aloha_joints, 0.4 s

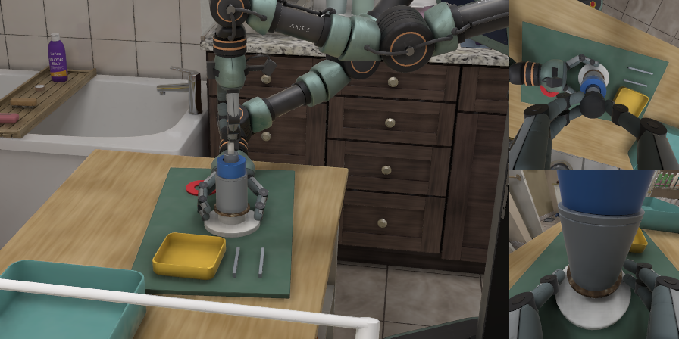R joints 38 -8 36 64 -60 -11, 656 47 34, 31 86 -41, 95 -29 10, 84, tips 0 -51 146, 12 49 147, -12 50 147. L joints 65 -19 42 -8 -108 -87, 656 51 208, 0 0 -100, 21 98 0, 26, tips 0 21 144, 12 -21 145, -12 -23 145. Torso joints 746. Base. Camera 1071 1344 757, -30 -85 -42, -94 34 0
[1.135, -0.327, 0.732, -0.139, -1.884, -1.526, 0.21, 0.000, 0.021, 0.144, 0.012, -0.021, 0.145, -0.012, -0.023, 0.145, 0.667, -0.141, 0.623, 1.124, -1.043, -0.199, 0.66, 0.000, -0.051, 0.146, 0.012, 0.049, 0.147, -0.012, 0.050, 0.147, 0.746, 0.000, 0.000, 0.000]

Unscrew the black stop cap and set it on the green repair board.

[1.134, -0.328, 0.729, -0.146, -1.882, -0.601, 0.09, 0.000, -0.007, 0.131, 0.012, 0.001, 0.137, -0.012, 0.002, 0.136, 0.670, -0.141, 0.592, 1.126, -1.025, -0.223, 0.55, 0.000, -0.046, 0.146, 0.012, 0.050, 0.147, -0.012, 0.042, 0.147, 0.745, 0.000, 0.000, 0.000]
